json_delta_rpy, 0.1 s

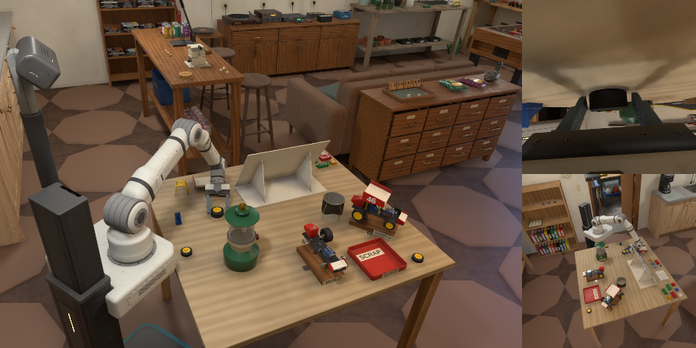R 532 -10 18, -66 -49 -57, 59 -81 0, 70. Base. Camera -616 -899 1148, 73 43 -54, 53 -85 5

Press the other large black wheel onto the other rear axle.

{"arm": {"grip": 0.27}}
